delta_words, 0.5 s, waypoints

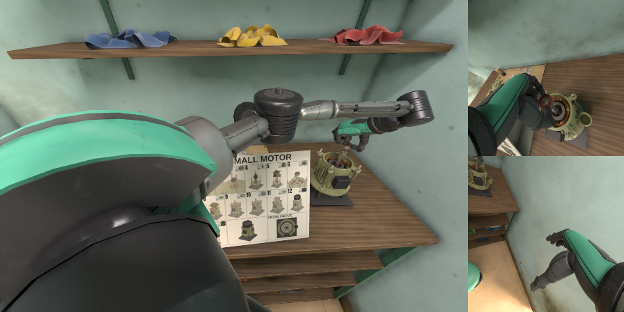R 420 104 -261, 0 100 0, 76 0 66, 96, tips 15 -12 123, 21 106 124, 4 106 125, -13 107 122, -28 104 102. L 390 349 480, 15 98 12, 58 1 -81, 18, tips 16 -24 107, 17 -68 108, 6 -45 63, -10 -43 56, -22 -42 51. Base. Head 57 39. Camera 585, 0 63 77, 100 1 0

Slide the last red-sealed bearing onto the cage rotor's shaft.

R away 1 L left 2 down 8 near 3 tipnear 2 close 15t500494498i501508497m500500500r500501500l501501502 B500500500 E500500
